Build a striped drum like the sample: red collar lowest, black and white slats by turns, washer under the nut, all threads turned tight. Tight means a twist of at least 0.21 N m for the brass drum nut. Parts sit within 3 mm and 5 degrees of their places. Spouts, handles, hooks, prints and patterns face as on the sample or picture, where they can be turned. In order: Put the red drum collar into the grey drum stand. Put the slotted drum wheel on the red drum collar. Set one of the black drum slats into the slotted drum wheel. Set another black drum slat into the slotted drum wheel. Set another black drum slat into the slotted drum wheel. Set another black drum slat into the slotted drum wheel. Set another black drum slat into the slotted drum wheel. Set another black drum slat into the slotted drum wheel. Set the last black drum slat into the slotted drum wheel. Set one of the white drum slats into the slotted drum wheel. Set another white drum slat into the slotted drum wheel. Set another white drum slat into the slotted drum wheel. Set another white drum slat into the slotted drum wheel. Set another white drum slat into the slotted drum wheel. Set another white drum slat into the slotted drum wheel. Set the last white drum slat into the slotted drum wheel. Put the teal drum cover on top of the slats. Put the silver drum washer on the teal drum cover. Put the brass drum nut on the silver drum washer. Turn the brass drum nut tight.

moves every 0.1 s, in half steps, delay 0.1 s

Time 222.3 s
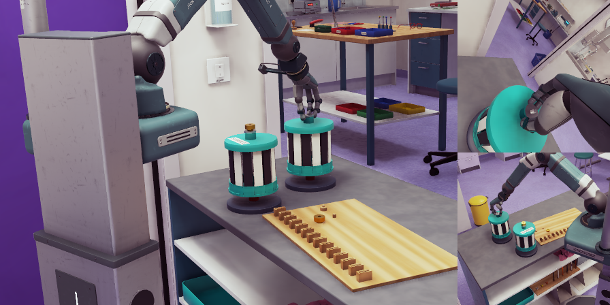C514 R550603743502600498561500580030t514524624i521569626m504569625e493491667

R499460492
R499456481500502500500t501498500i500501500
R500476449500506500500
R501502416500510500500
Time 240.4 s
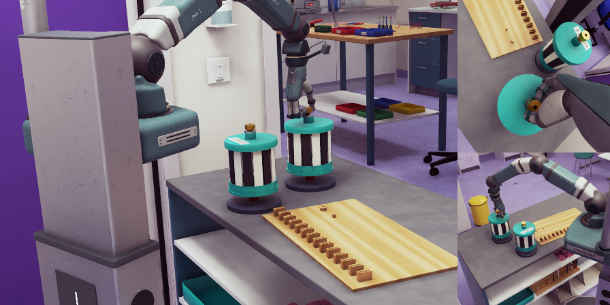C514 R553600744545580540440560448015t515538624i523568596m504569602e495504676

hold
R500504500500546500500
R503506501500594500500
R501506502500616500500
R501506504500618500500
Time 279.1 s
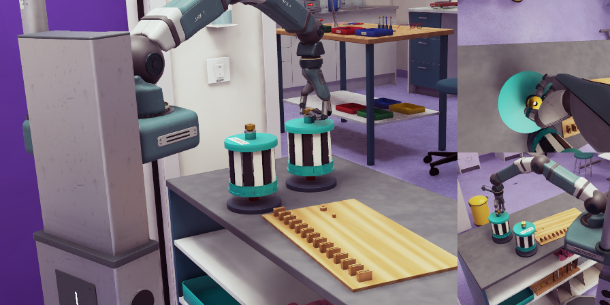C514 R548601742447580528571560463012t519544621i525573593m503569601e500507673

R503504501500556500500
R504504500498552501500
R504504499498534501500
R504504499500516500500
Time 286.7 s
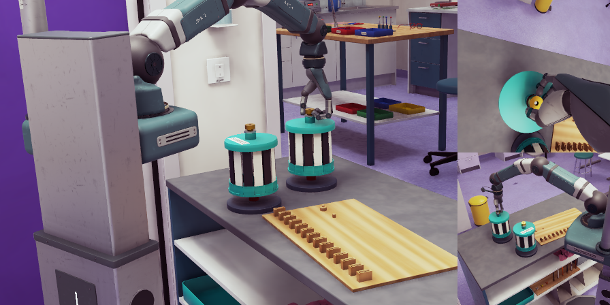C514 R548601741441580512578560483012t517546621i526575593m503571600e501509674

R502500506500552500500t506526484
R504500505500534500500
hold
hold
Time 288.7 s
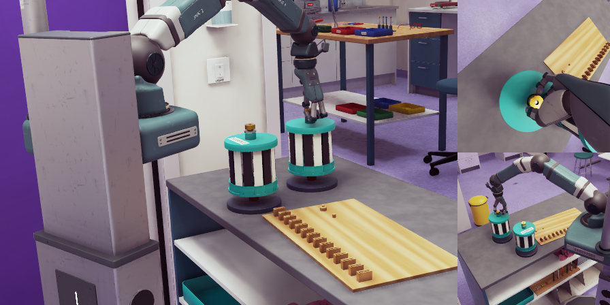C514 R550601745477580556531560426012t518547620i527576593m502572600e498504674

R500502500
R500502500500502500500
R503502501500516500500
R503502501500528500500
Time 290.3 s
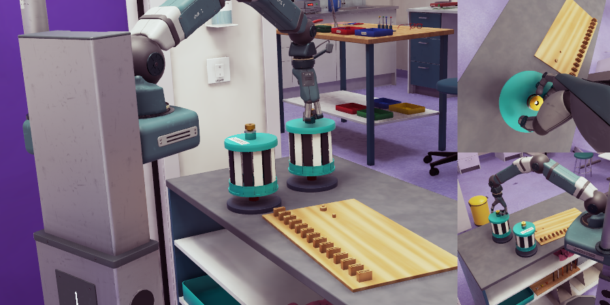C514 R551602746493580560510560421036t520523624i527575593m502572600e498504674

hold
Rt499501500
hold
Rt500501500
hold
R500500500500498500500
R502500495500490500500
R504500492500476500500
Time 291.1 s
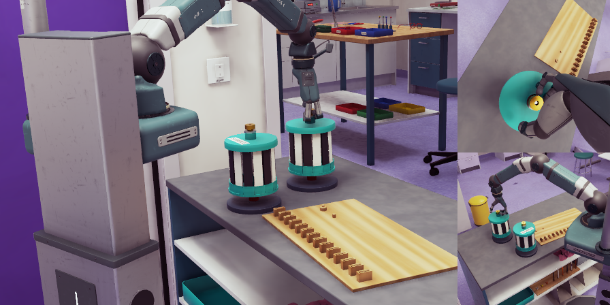C514 R551602746493580560510560421042t515517624i527575593m502573599e498504674

R504498492500450500500t500502500
R500498496500424500500t500503501
R499500496500410500500t500504501
R499500498500408500500
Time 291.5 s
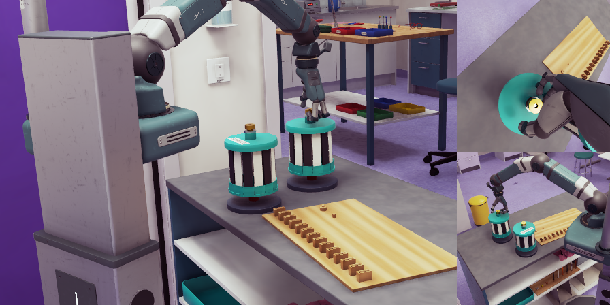C514 R551601744473580554535560428041t515518624i527575593m502573599e499505673

R499500498500408500500t500503500
R499500498500410500500
R497500497500422500500
R495500498500438500500
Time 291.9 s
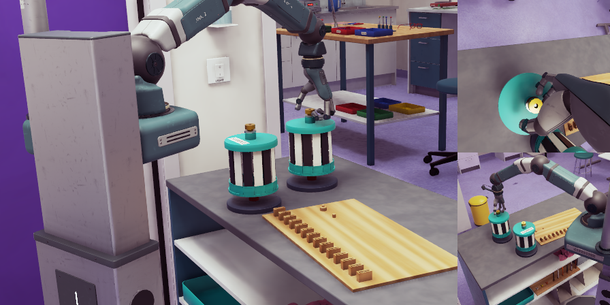C514 R549601743446580527571560464037t515522624i527575593m502573599e501508674

R496500500500462500500
hold
hold
hold
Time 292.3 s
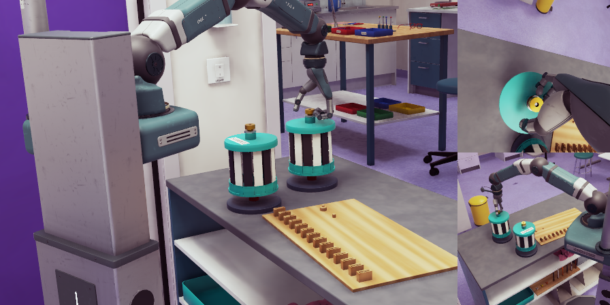C514 R548601742440580509579560487037t515522624i527575593m502573599e502510674

Rt500514500
Rt502525495
Rt503528493
Rt504528490
Rt504522490
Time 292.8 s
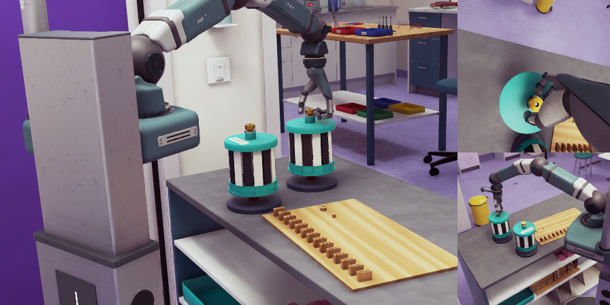C514 R548601742441580510579560487017t517542621i527575593m502573599e502510674

Rt505526486m500499500
Rt505527483
hold
hold
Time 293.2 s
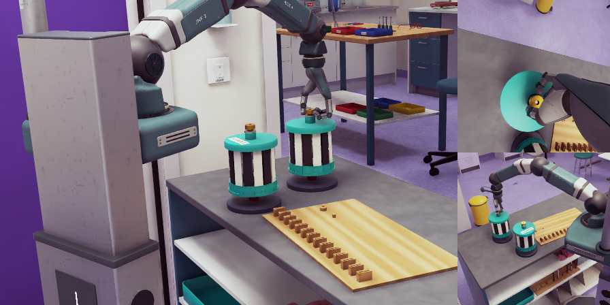C514 R548601742441580510579560487012t518549620i527576593m502575599e501510674

Rt504524484
hold
hold
R501504504500522500500
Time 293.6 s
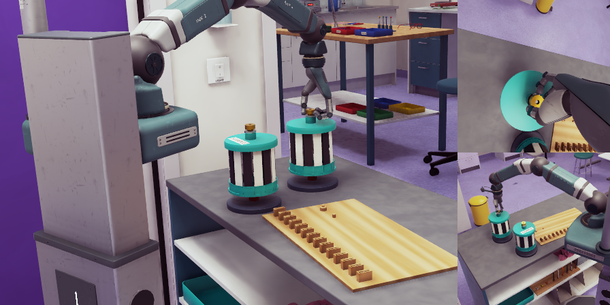C514 R548601742441580510579560487012t518550620i527577592m501576599e501510674

R500506504500542500500
R500506506500552500500
R500504504500552500500t506523484
R501504502500536500500t508523485
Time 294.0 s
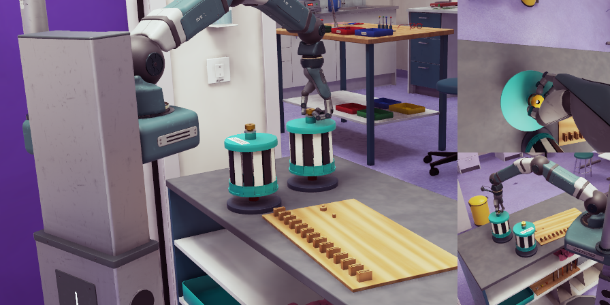C514 R548601743444580523574560470012t516550619i527577592m502577598e500508674

hold
R503506501t510521486m500499500
hold
Rt511520486
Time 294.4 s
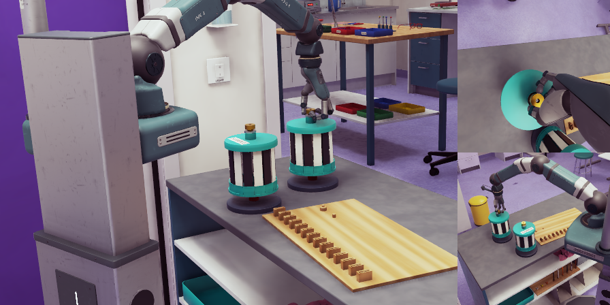C514 R548601744449580531569560459010t516552618i528579592m502574599e500507674

hold
hold
Rt508520486
Rt508520486
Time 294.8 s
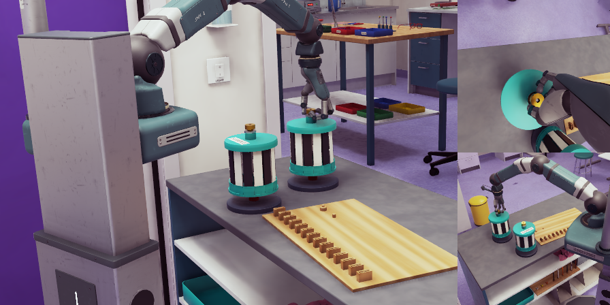C514 R548601744449580531569560459009t518552618i528579591m502574599e500507674

Rt509520486
Rt507511494i500499500
Rt503475507
Rt507476506
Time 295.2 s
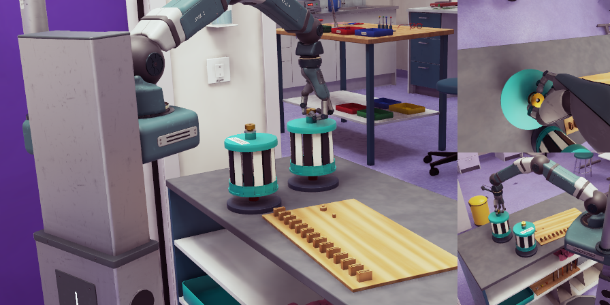C514 R548601744449580531569560459010t518552618i528579591m502574599e500507674

Rt508476505
R500500500t498481501
Rt492484500
Rt490490500
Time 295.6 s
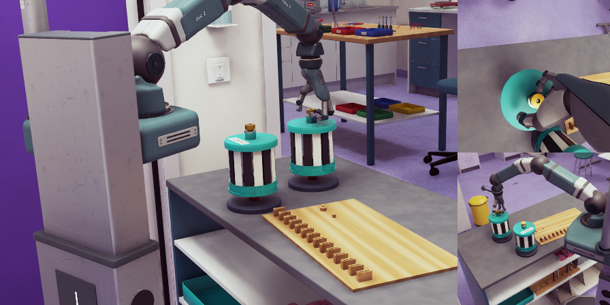C514 R548602744449580531568560459034t525526624i528578591m502574599e500507674

Rt494496500
hold
hold
R508500497500490500500
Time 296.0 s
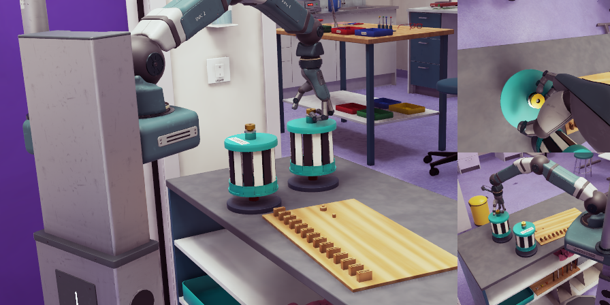C514 R548602744449580531568560459044t516517624i528578591m502574599e500507674

R512498498500480500500
R511498496500476500500t500502500
R504498499500474500500t500503500
R497500499500464500500t499504500
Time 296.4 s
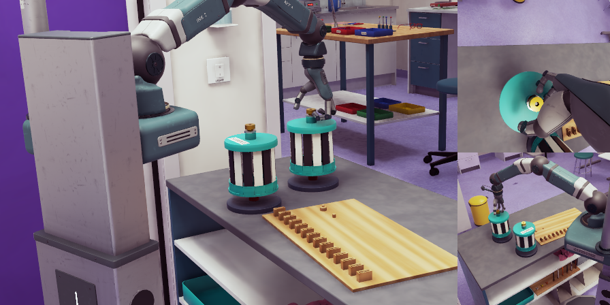C514 R549602743446580526573560467044t516517624i528578591m502574599e501509674

R496500500500454500500
R497500499500466500500t499502500
hold
R498500501t500501500
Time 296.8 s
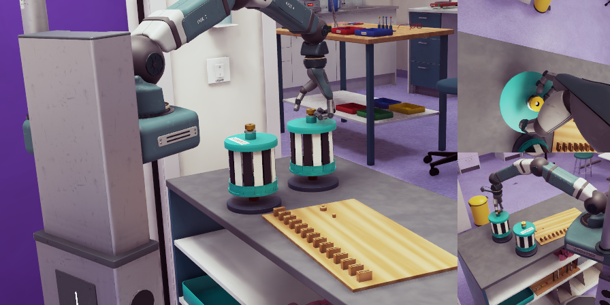C514 R549602742441580510579560486040t515521624i528578591m502574599e502510674

hold
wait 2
Rt500514500
Rt502525496
Rt503528493
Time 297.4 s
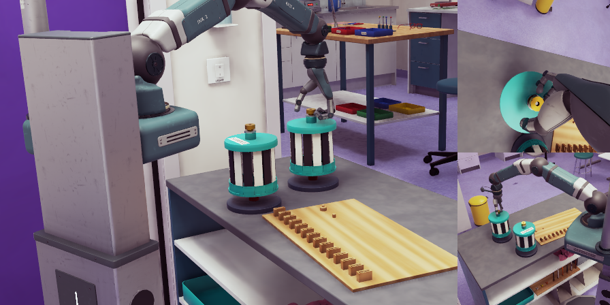C514 R549602742441580510579560487033t515528624i528578591m502574599e502510674

Rt504528490
Rt504521491
Rt505525487
Rt505527482
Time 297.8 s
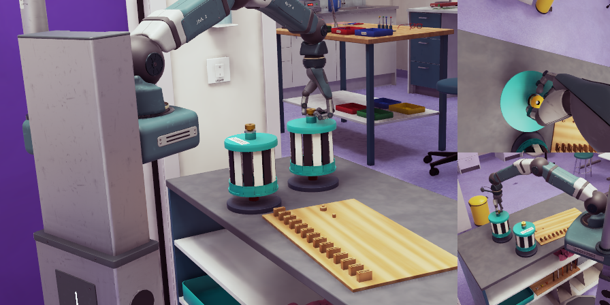C514 R548601742441580510579560487012t518549620i528578591m501575599e501510674

hold
hold
Rt503523484
hold
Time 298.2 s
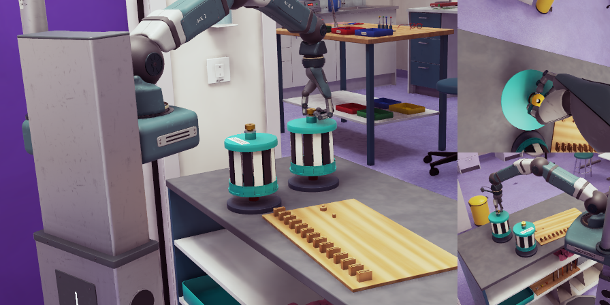C514 R548601742441580510579560487010t519553618i529579591m501577599e501510674

hold
R501504504500520500500
R498506507500542500500
R498506507500554500500
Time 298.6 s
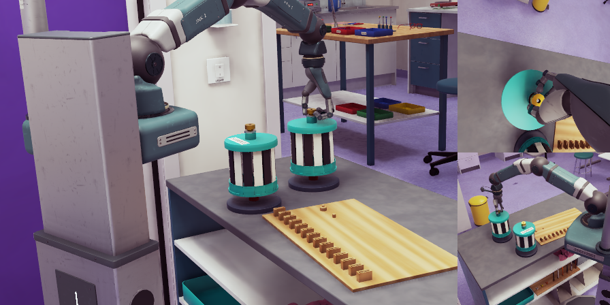C514 R548601743442580515578560480011t517553618i529579591m501578598e501509674

R500506506498552501500t507522485
R502506506498534501500t508520486
Rt510519486m500499500
R503506501t511519487
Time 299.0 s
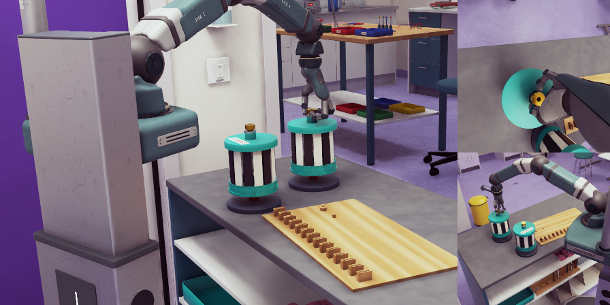C514 R548601744448580531569560459008t516555617i530581590m501575599e500508674

Rt512518487
Rt510495503i500499500
Rt508478506
Rt507480505
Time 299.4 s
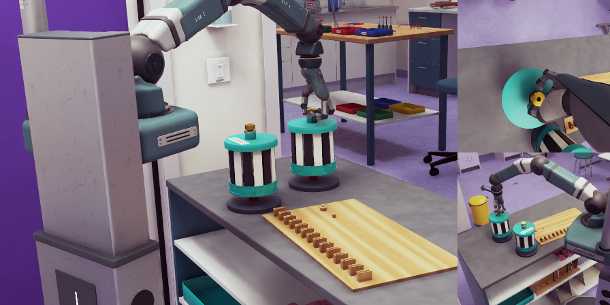C514 R548601744448580531568560459010t522552619i530581590m501574599e500508674

Rt501483503
Rt493484502m500501500
Rt491485501
Rt492490500
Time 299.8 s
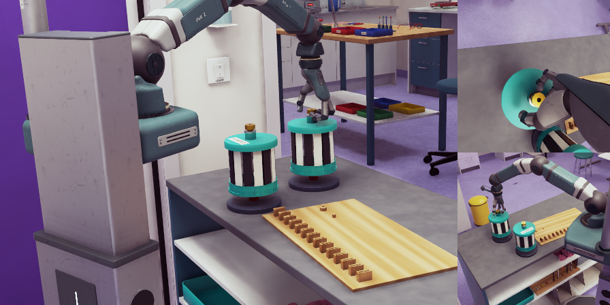C514 R548602744448580531568560459032t522530624i530580590m501574599e500508674

hold
Rt498499500
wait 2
R509500495500502500500
R518500491
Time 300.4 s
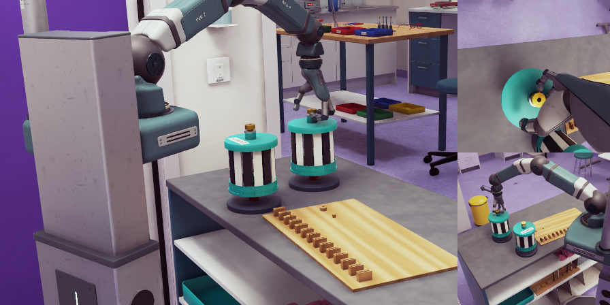C514 R548602744448580531568560459040t516523624i530580590m501575599e500508674

R521500488500504500500
R519500489500504500500t499500500
R512500493
hold
